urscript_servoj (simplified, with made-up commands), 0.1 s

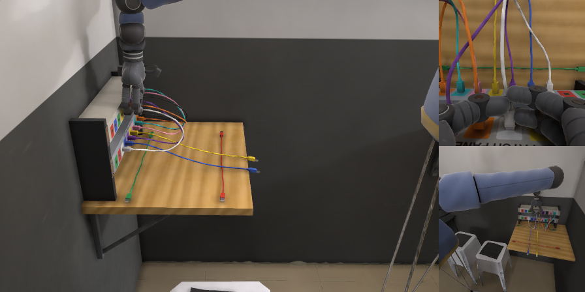R joints 91 52 -108 71 -72 2 24, 874 -585 1058, 6 -5 -100, 6 100 -4, 0, tips 0 -14 158, 15 3 159, -15 13 161. Torso joints 930. Base. Camera 593 595 1557, 0 -88 -47, -100 -1 1
servoj([1.5959, 0.9027, -1.8900, 1.2433, -1.2487, 0.0391, 0.4171])
rq_move(255)
set_thumb([0.000, -0.014, 0.158])
set_index([0.015, 0.003, 0.159])
set_middle([-0.015, 0.013, 0.161])
set_torso([0.930])
set_base([0.000, 0.000, 0.0000])

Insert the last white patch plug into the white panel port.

servoj([1.5868, 0.8906, -1.8836, 1.2202, -1.2098, 0.0235, 0.4015])
set_thumb([0.000, 0.004, 0.147])
set_index([0.015, -0.011, 0.150])
set_middle([-0.015, -0.004, 0.151])
set_base([0.000, 0.000, 0.0004])
